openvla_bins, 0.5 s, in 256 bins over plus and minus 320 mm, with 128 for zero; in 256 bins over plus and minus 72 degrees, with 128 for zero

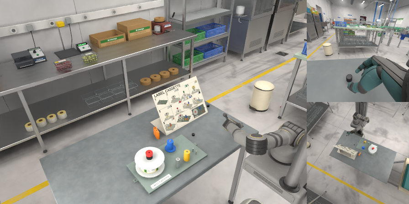R 555 172 1546, -3 29 96, 100 -8 5, 19, tips 13 17 104, 13 61 105, 5 37 62. Base. Camera 1062, -4 -83 -55

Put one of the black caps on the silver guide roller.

130 128 129 129 130 129 67 128 125 129 128 131 129 128 128 129 128 128 128
